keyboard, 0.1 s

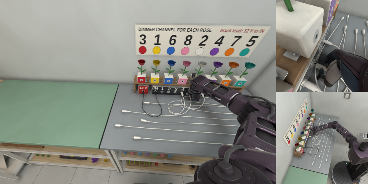R 346 522 518, -33 82 46, 90 42 -10, 0, tips 13 30 89, 15 48 91, 5 38 53, -9 36 47, -18 35 43. Base. Camera 543, 0 68 73, 100 0 0

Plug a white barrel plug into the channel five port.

> w3 x1
